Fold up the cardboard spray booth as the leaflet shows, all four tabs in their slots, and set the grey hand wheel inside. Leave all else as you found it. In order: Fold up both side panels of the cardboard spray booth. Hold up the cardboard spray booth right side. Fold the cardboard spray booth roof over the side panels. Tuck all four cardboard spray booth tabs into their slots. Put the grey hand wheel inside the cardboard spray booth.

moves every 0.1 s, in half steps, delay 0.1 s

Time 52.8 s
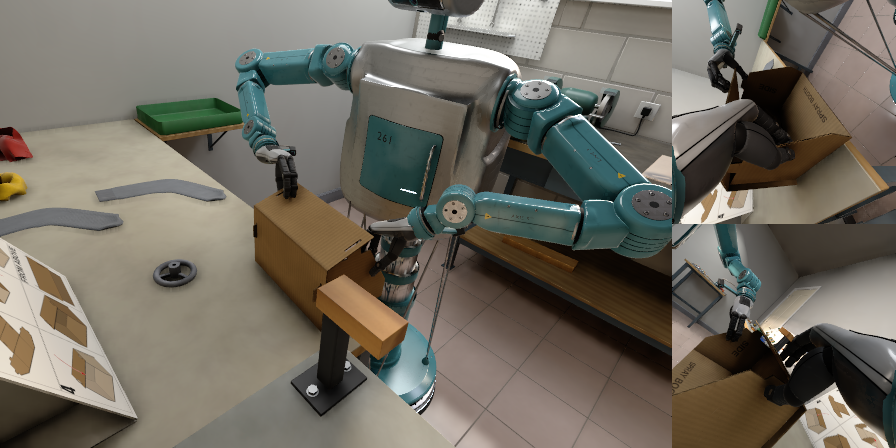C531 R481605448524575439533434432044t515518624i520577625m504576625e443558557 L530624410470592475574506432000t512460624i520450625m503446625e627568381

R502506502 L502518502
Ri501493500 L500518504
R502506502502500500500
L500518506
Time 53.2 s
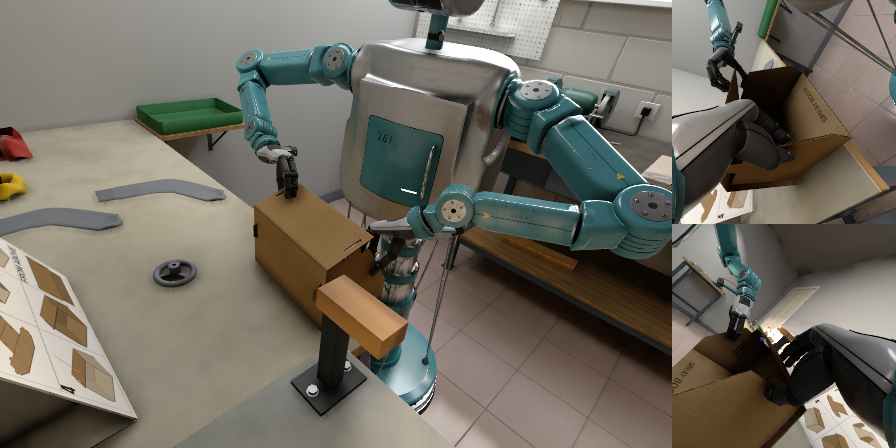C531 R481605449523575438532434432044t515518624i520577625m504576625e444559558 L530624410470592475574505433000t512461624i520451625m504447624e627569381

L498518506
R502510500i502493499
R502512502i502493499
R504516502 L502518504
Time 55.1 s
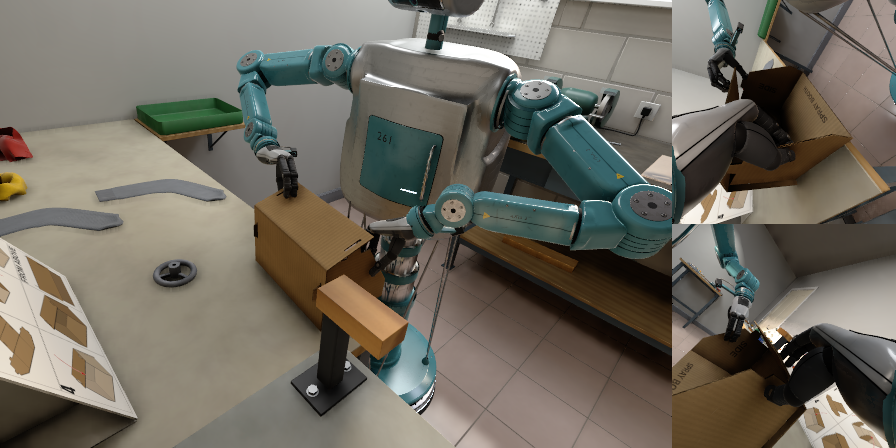C531 R481605449524574437531433433044t515518624i522577626m504576625e444559558 L529624410470592475574506433000t512462624i520451625m504448624e627569381

R498496498
R498498500 L506518496
Ri499490498 L508518495
R500506502i499493498
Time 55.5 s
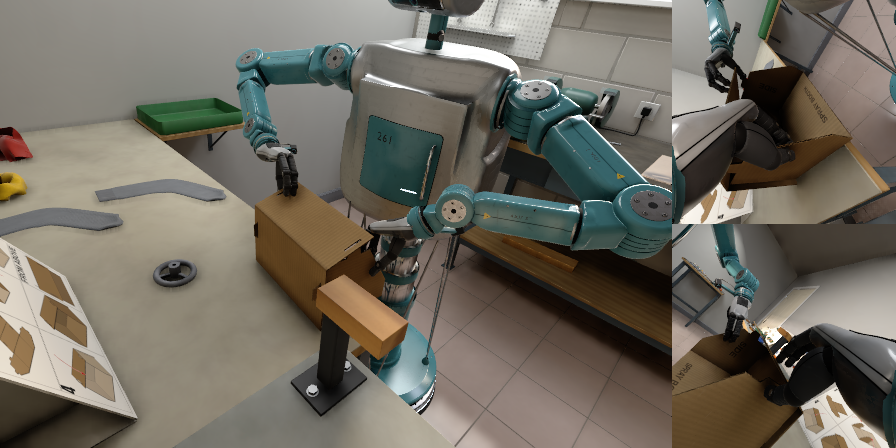C531 R481603448523575438532434432041t515517624i523569625m504576625e444558558 L530624410470592475573506432000t512461624i520451625m504447624e627568381

R500510502i499494498
R502512502i499495499
R502514502i499496499 L506518496
Ri499496499
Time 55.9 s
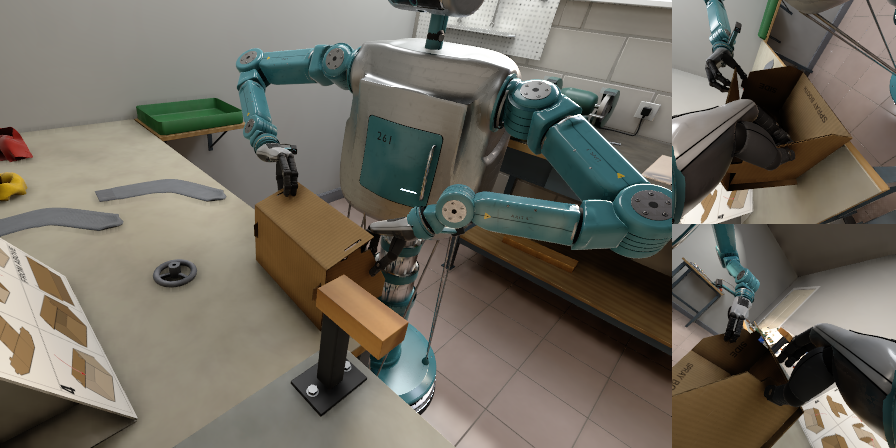C531 R481604449523575438532434432041t515518624i522571625m504576625e444558558 L530624410470592475573506432000t512461624i520450625m503447624e627568381

Ri500497499
Ri500497500
Ri500497500
Ri500498500
Ri500498500
hold
Ri501499500
R502506498
R502504500502502502500i501499500
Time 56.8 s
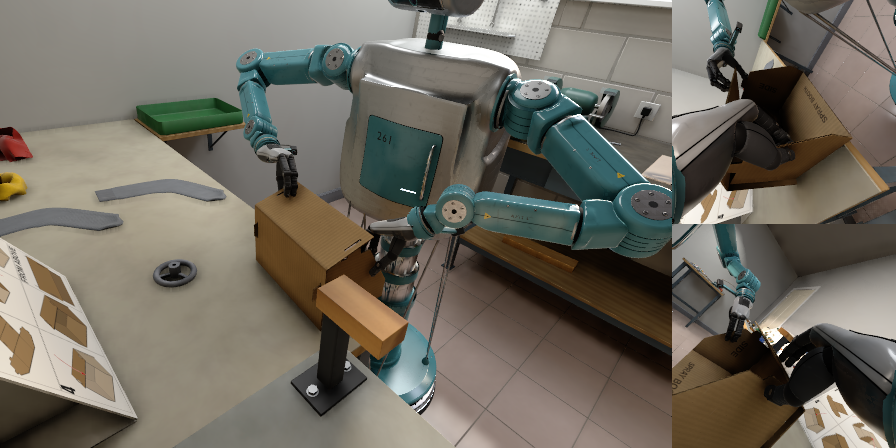C531 R481604449523575438532434432043t515518624i521574625m504576625e444558558 L530624410470592475573506432000t512461624i520450625m503447624e627568381

Ri501499501 L504518498
R504502500i501499501
L504518500
Ri501499500 L502518500
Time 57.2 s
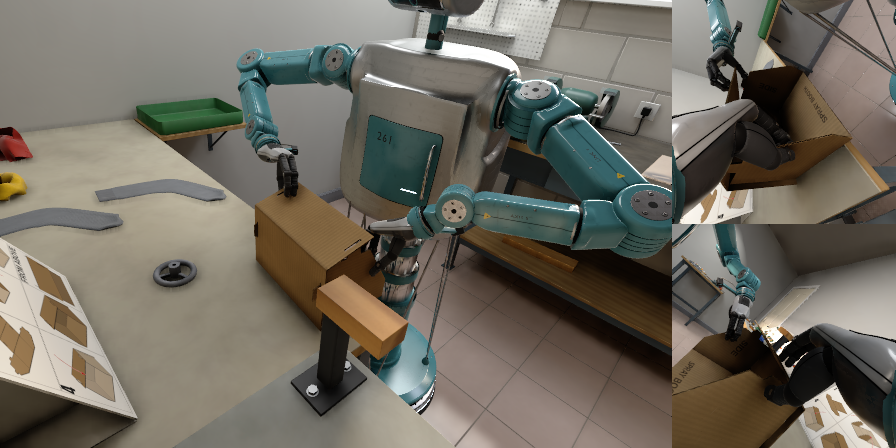C531 R481604449522575438532434432043t515518624i521575626m504576625e444558559 L530624410470592475574506433000t512461624i520451625m503447624e627568381

L502518502
R502504500i501500500 L500518502
L500518504
L500518504
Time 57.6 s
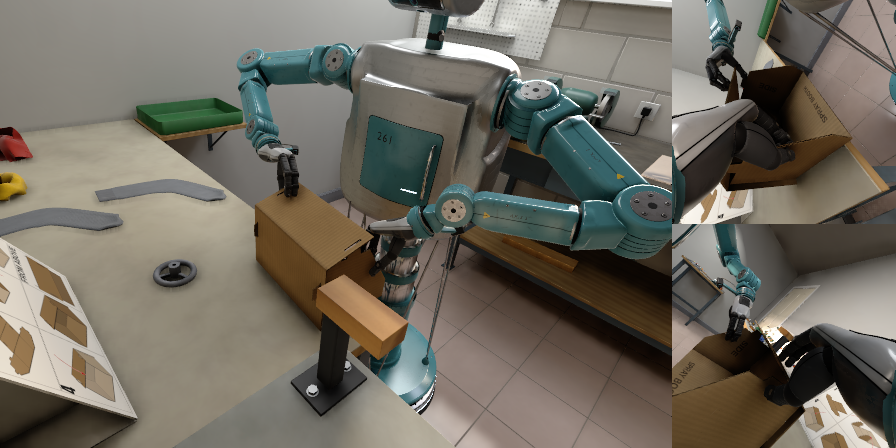C531 R481604449522575438532434432044t515518624i521575626m504576625e444558559 L530624410470592475574505433000t512461624i520451625m504447624e627569381

L500518504
R500504500
R500506500 L498518506
Ri500500499
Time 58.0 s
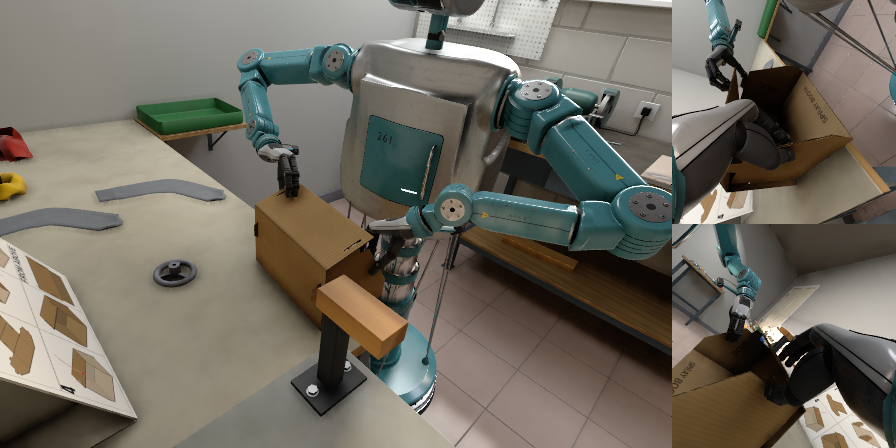C531 R481604449522575438532435432044t515518624i521576626m504576625e444558559 L529624411470592474574505433000t512461624i520451625m504447624e626569381

R502508500 L500518504
R502510500 L502518502
R502512502 L504518500
R502514502 L506518498
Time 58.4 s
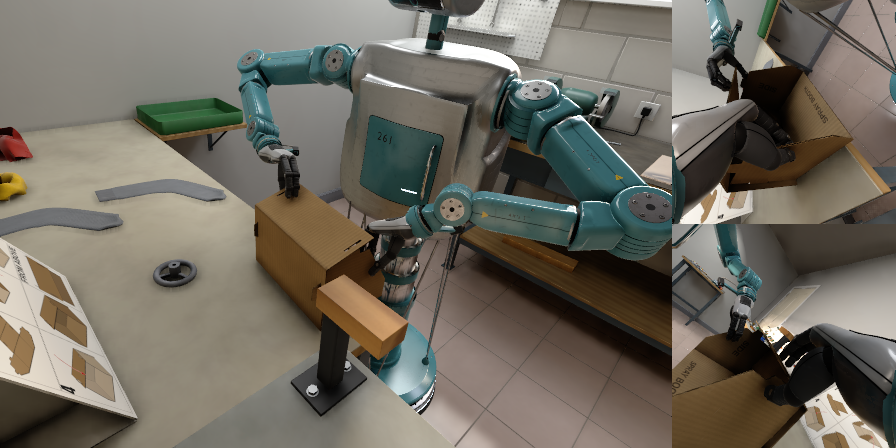C531 R482605450522575438532434432045t515518624i521577625m504576625e444559559 L529624411470592474574505433000t512462624i520452624m504448624e626569381

R502512500 L506518496
R502508500i501497500
Ri500496500 L506518496
hold
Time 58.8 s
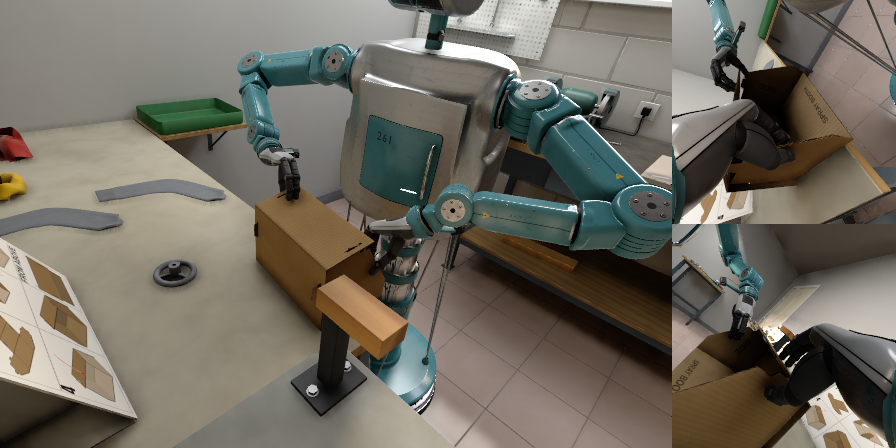C531 R482607450522575438532434432045t515518624i521578625m504576625e445560559 L529624411470592475574506432000t512461624i520451625m504447624e627569381

Ri500495500
hold
Ri501496500
hold
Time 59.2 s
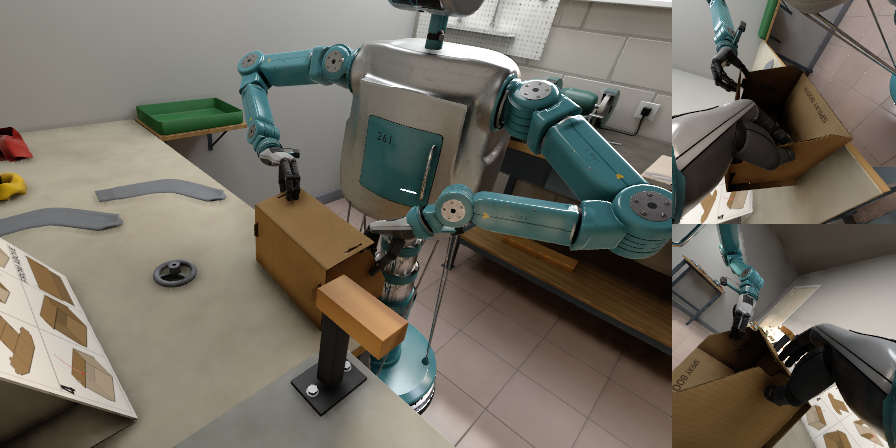C531 R482607450522575438532434432045t515517624i521577625m504576625e445560559 L529624410470592475574506432000t512461624i520451625m504447624e627569381

Ri500496500
R500504498500500498500
R500504498498500496500
R500506498494500494500i500496500
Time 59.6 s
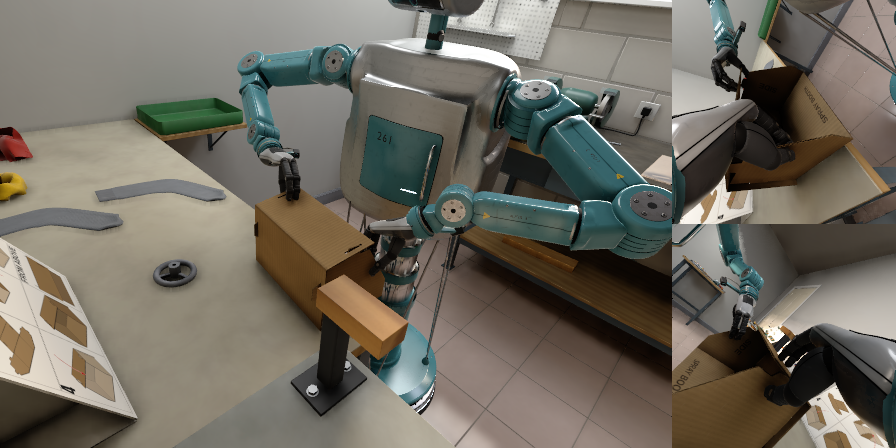C531 R482607450522575438532434432044t515517624i521576625m504576625e445560559 L529624410470592475574506432000t512461624i520451625m504447624e627569381

R502508498492500495500
R500508498490500493500
R500508498489500491500
R500510498489502491500t500500501
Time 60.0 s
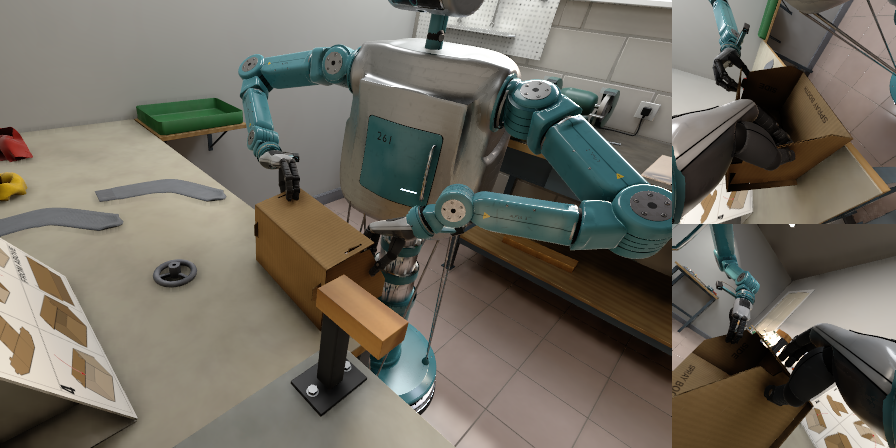C531 R482608450526570434528429436044t515517624i521576626m504576625e445563559 L529624410470592475574506432000t512461624i520451625m504447624e627569381

R502510498490502493500
R502510498492500495500i501497500
R502510498494500496500
R502514498500500500500
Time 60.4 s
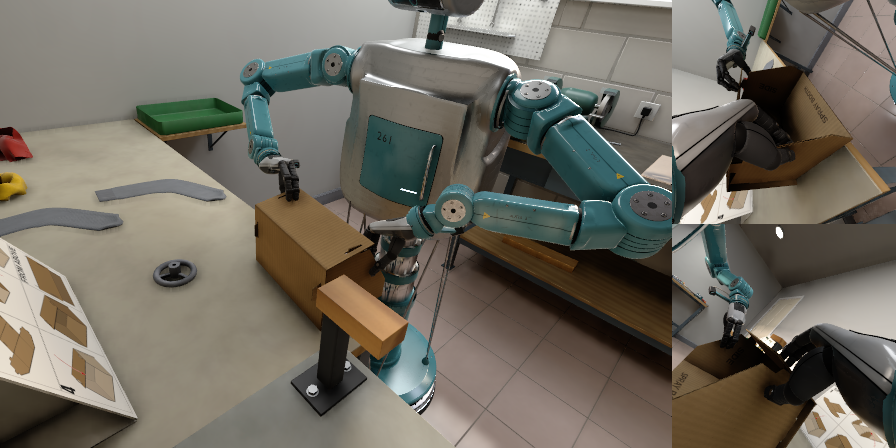C531 R483609450529564429524423441044t515517625i521576626m504576625e447566559 L529624410470592475574506432000t512461624i520451625m504447624e627569381

R502516498506500504500i500497499
R502516498510500507500
R502514498511500509500
R502510498509500507500
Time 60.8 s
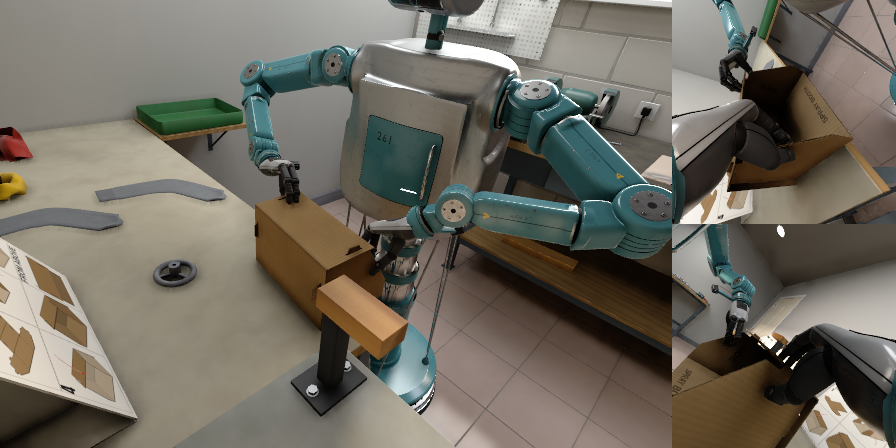C531 R483611450528566430525425439044t514517625i521576625m504576625e447566559 L529624410470592475574506432000t512461624i520451625m504447624e627569381

R500508498506500504500
hold
hold
R500506498504500504500 L506516498
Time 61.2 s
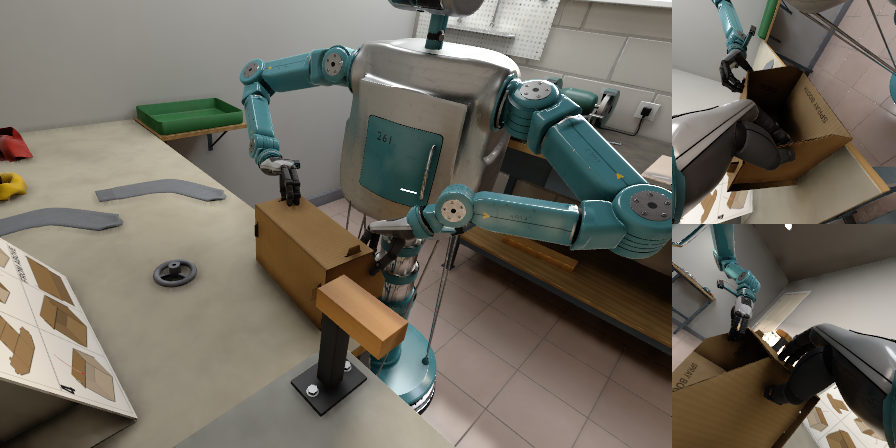C531 R483611450526569432527428437045t515517625i521576625m504577625e446566559 L529624410470592475574506432000t512461624i520451625m504447624e627569381

R500504498508498505500 L504512498
R498500494510498505500m500498501 L502504494
R491498487510496507500 L499500490502498498500e496490494
R476500469509494507500 L491498481500492500500
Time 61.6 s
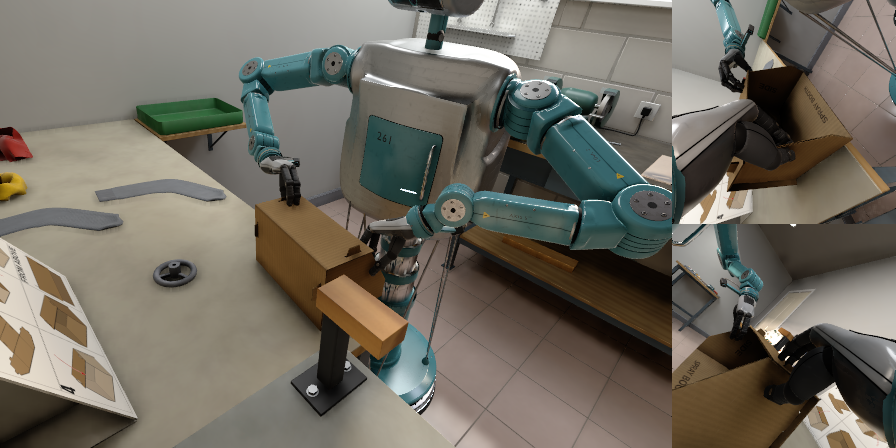C531 R483611450525572435530431434045t515517625i521576625m504577625e446564559 L530623410470592475574505433000t513461624i520451625m504447625e627568380

R463500456506490506500i499497500m500498500 L482496475500488500500
R459502451504490502500 L478496473500488500500
R461502454502490502500i499498500 L478498475500490500500
R474504470502492502500 L487500485500494500500
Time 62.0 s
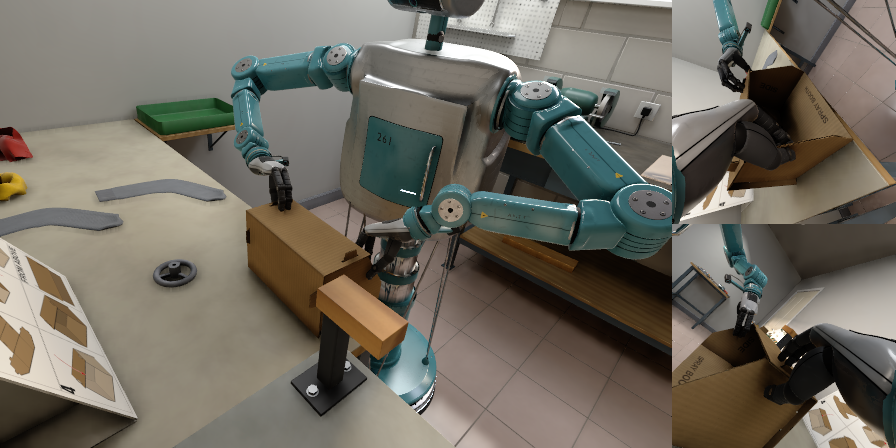C531 R477611443526575439536434434044t515517625i521575625m504577626e441563551 L527623406473592473578505438000t513461624i520451625m504447625e625568379

R487504487m500498499
hold
Rm500497499 L500500500
Ri500499500 Lt505472487m501509495
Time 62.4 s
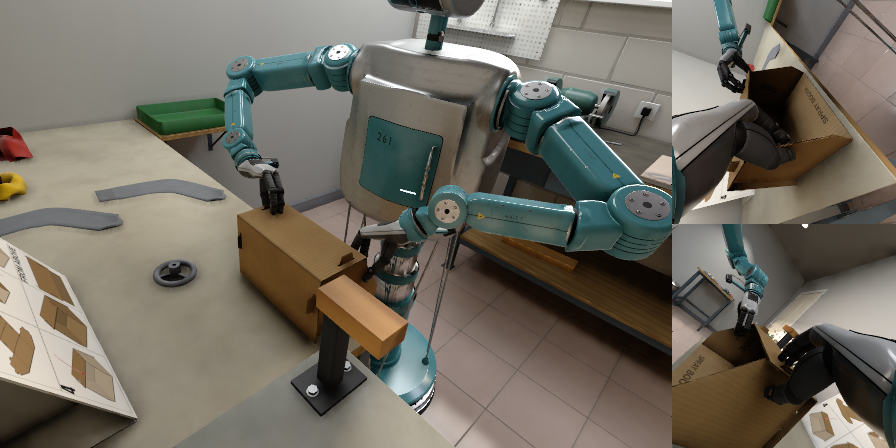C531 R474610439528575441539434435044t515517625i521575625m504577625e439562546 L525623404473592473580505440000t513461624i520451625m504447625e623568379

R498502500 Lt502484494i500510495m501505497
R496498500 Lt500498500i500501500m500501500
R496490502 Lt500501500i500499500m500499500
R494480504 Lt500501500i500499500m500498500
R493474509i500501500m500501500 L500498500t500501499i500498499
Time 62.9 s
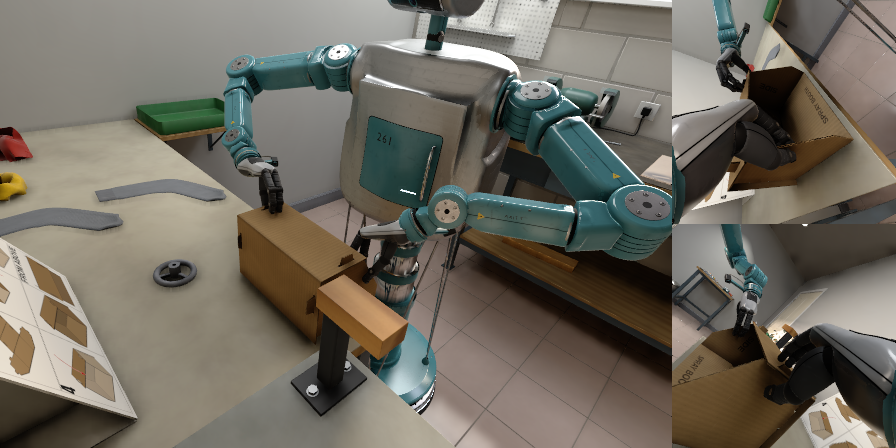C531 R473609439528576441539435435042t515517625i521575625m504574625e439561547 L525623404473592473580505440001t512464624i521449625m504446625e623568379

R485472515m500502500 Lt500502500i500497500m500497500
R475474524 L504488504t501508500i500486501m500492500
R466478532 L509470509t502512500i500484500m500487500
R462484537 L517450513t502509500i500487500
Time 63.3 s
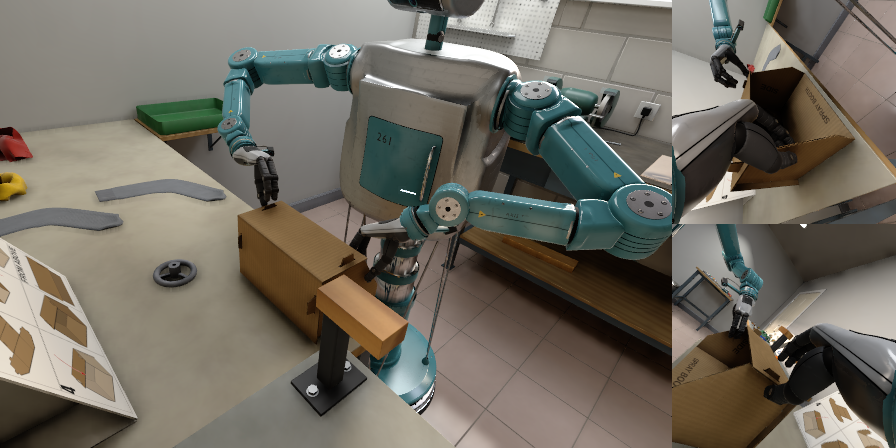C531 R470604443528576441539435435044t515517625i521576625m504576625e440557550 L526621404473592473580505440014t513469624i521440626m504440625e624568379

R460490537 L529432510
R464494530 L542434495
R475498520 L552450471
R487500511 L555470454
